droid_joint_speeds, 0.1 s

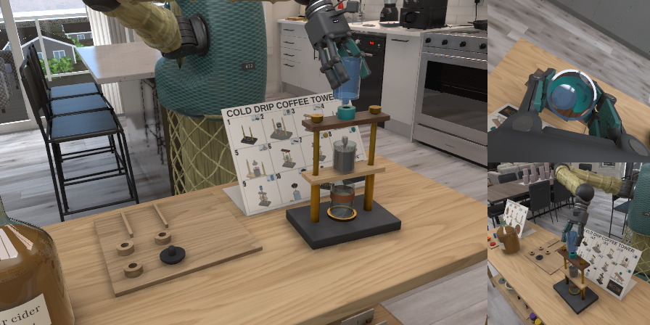R joints 118 45 70 104 79 66 60, 859 -187 382, 58 2 -82, 4 -100 1, 56. Torso joints 590. Camera 1494 -893 571, -77 51 -38, 56 82 -5

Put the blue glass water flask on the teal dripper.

[0.00, -0.01, 0.00, 0.00, 0.00, 0.00, 0.01, 0.57, 0.000]
